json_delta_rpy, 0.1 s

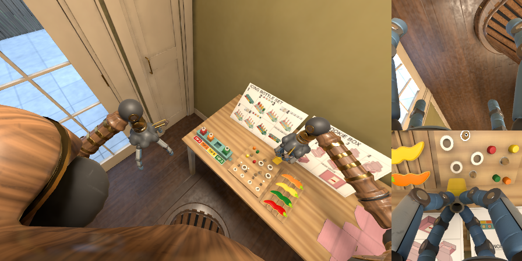R 582 -365 164, 0 0 -100, 98 22 0, 18, tips 0 -19 179, 20 0 178, 0 19 179, -18 0 178. L 365 339 269, -1 0 -100, 0 -100 0, 195, tips 0 110 179, 110 0 179, 0 -110 179, -110 0 179. Base. Camera 103 20 935, 53 16 -83, 29 -96 0

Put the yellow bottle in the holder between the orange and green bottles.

{"right": {"position": {"x": 1.4, "y": 23.4, "z": 5.4}, "rotation": {"roll": -0.1, "pitch": 0.0, "yaw": 0.2}, "grip": 0.02}}
